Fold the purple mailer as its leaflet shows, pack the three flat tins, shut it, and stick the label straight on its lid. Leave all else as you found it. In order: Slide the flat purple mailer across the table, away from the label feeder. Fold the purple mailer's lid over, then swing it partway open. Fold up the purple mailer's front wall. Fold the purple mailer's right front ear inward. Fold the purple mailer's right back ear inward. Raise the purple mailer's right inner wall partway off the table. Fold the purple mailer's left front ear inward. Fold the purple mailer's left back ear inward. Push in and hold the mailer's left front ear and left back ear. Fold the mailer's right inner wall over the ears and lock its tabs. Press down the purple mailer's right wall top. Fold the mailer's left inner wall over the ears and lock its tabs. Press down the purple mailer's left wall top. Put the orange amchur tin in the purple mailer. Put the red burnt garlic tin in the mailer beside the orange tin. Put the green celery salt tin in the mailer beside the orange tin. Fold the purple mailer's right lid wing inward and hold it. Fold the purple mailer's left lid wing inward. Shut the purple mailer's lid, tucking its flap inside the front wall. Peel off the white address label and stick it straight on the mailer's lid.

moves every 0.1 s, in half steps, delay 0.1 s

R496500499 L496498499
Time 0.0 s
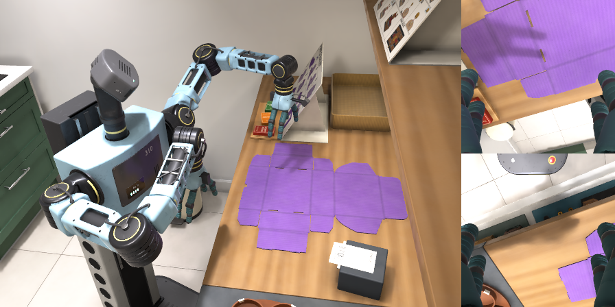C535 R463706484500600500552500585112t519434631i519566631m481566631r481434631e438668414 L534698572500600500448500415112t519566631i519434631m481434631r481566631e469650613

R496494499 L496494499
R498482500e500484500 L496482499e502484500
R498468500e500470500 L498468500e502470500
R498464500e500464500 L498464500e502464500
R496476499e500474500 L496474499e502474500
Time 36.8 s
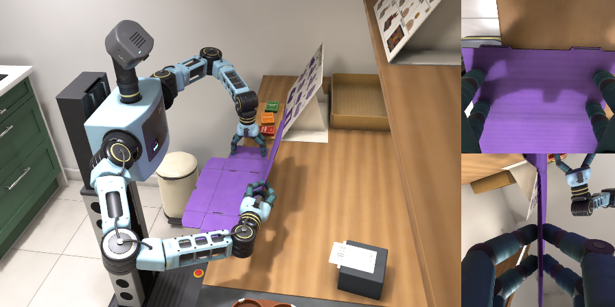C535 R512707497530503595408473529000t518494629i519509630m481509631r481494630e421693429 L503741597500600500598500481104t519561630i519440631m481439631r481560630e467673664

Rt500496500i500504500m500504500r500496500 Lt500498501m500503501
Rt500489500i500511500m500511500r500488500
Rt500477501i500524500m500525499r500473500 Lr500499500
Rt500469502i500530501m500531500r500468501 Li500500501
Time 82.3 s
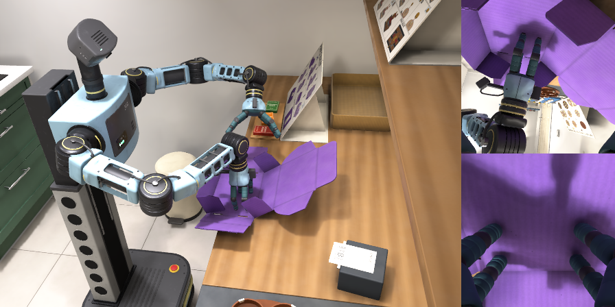C535 R496740526507600499519500598069t519458631i519542631m481542631r481458631e437687473 L507703565490566425599508494112t519588618i519412618m481412618r481587618e455682653

L506514489456520492500
L504516487453512497500
L501518486449508501500
L499522486450504505500
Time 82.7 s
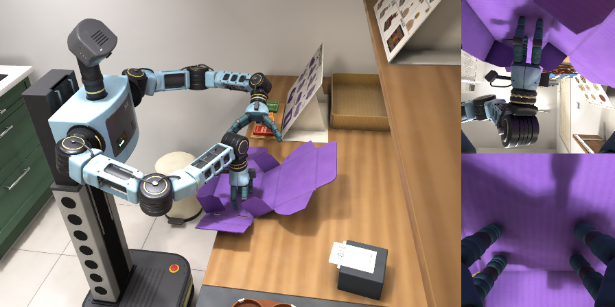C535 R496740526507600499519500598069t519458631i519542631m481542631r481458631e437687473 L508705563483547413598501481112t519588618i519412618m481412618r481587618e454689652

L497524486449502509500
L500524488451500511500
L498522488455500510500
Rt500502501 L498516490467500506500
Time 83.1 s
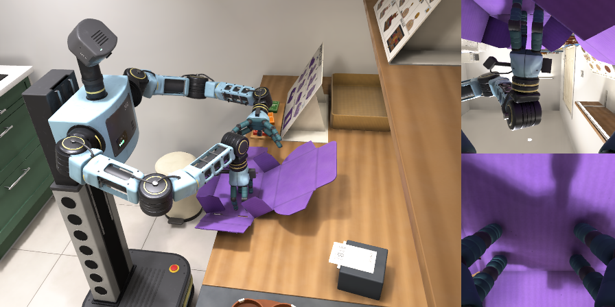C535 R496740526507600499519500598069t519458631i519542631m481542631r481458631e437687473 L508708561480520404598500480112t519588618i519412618m481412618r481587618e451699650

hold
hold
hold
Ri500499502
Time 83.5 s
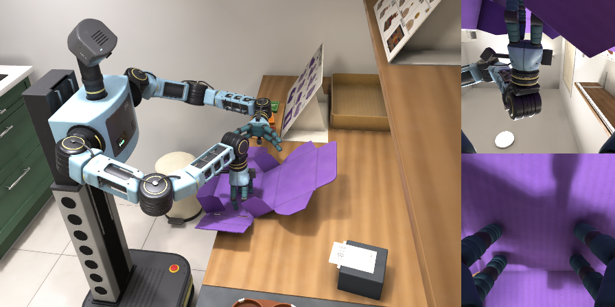C535 R496740526507600499520500598069t518458631i519542631m481542631r481458631e437687473 L507709560480509402598499480112t519588618i519412618m481412618r481587618e450702649

hold
hold
Ri500499501
L502502500
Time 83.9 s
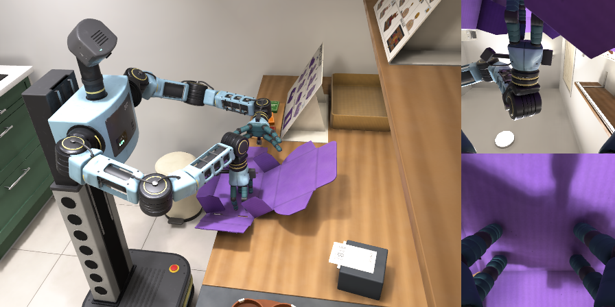C535 R496740526507600499520499598068t518458631i519542632m481542631r481458631e437687473 L507709560480509402598499480112t519588618i519412618m481412618r481587618e450702649

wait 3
L502508498502500510500
Ri500499500 L504514497503500518500
Rt501502500 L506520497505500526500
L506522497507500525500
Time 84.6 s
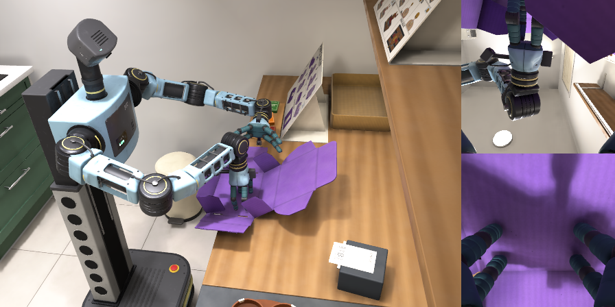C535 R496740526507600499520500598068t518458631i519542631m481542631r481458631e437687473 L508710560479508403598505480112t519588618i519412618m481412618r481587618e451702647

L506532497507500525500
L502538498506500521500
L486532501502500510500
L470518505499498496500
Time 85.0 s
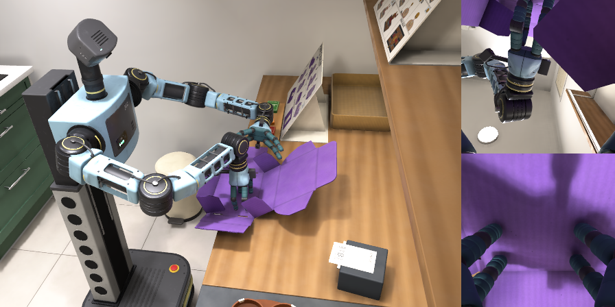C535 R496740526507600499519500598069t519458631i519542631m481542631r481458631e437687473 L508715560478509403596519480112t519588618i519412618m481412618r481587618e451703646

L457506508497498486500
L449500509497500484500e468500549
L447500510497500486500
L449504509498502488500t500499501
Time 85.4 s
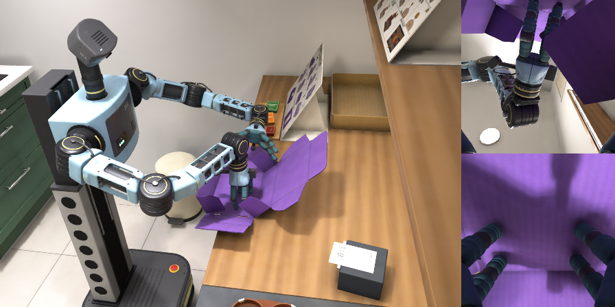C535 R496740526507600499519500598069t519458631i519542631m481542631r481458631e437687473 L502716561480509403597512481112t518589617i519412618m481412618r481587618e446704653

L457510508497502484500
L467516506494502479500
L478516502495500483500
Ri500498501 Lt501499501
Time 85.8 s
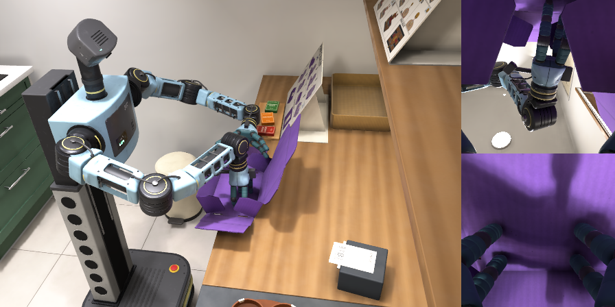C535 R496740526507600499519500598069t519458631i519542631m481542631r481458631e437687473 L495718563480509402598501480112t518588618i519412618m481412618r481587618e442704658

L496506499499500496500
hold
Lt501499500
Lt501501499i500501501r500499501
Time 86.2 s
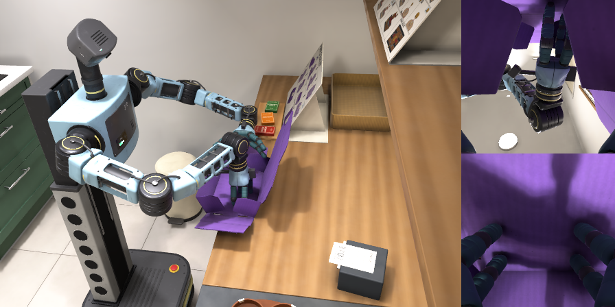C535 R496740526508600499519500598069t519458631i519542631m481542631r481458631e437687473 L494718563480509402598499480112t518588618i519412617m481412618r481587618e442704658

Lt500498501i500506504m500505503r500495503
Lt500492505i500515509m500514508r500485509
Rt500502501 Lt500484510i500527514m500526513r500473513
Lt500477512i500538514m500537514r500462513
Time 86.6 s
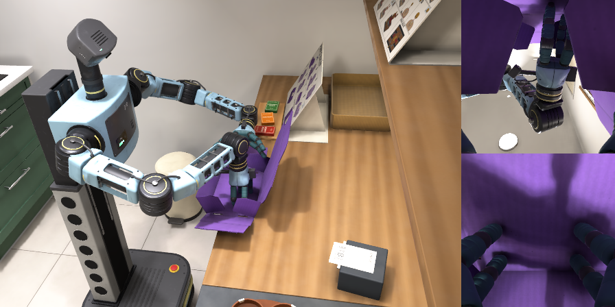C535 R496740526508600499519500598069t519458631i519542631m481542631r481458631e437687473 L494718563480509402598499480112t518584620i519418622m481419622r481580623e442704658

L502504500t500473510i500540510m500539510r500460509
L502504502t500465510i500546506m500545506r500455505
L503502504t500466505i500542498m500541498r500460497
L503502506t500470500i500534494m500533494r500468493
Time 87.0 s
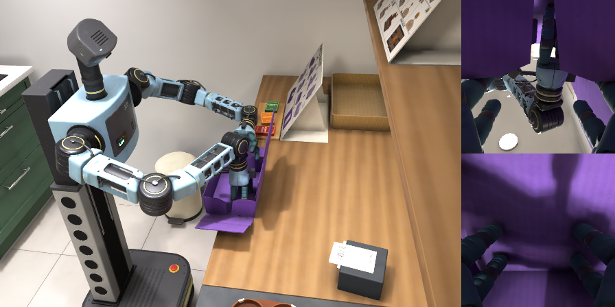C535 R496740526507600499520500598069t518458631i519542631m481542631r481458631e437687473 L494718563480509402598499480073t518551633i519462635m481463635r481535635e442704658

L503502506t500483497i500516494m500515494r500487495
L503504504t500500498i500493499m500492499r500509500
L503504504t500511499i500479502m500479502r500522503
L503504504t500515500i500475503m500475503r500525503
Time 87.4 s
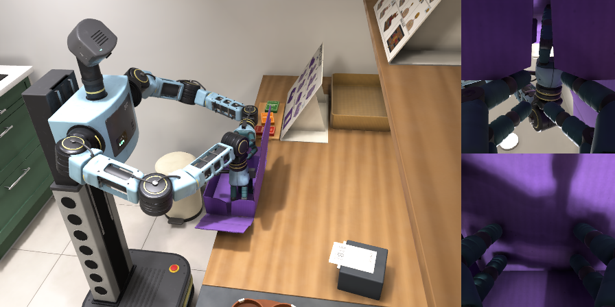C535 R496740526507600499520500598069t518458631i519542631m481542631r481458631e437687473 L495719564480509402598498480034t518532632i519481630m481481631r481519631e442704658

L502506502t501513500i500478502m500479501r500521501
L502510500t501511500i500482500m500484500r500516500
Lt501508499i500486499m500489499r500511499
R499520496500502498500t501502500 L500512498t500506499i500489499m500492499r500509499
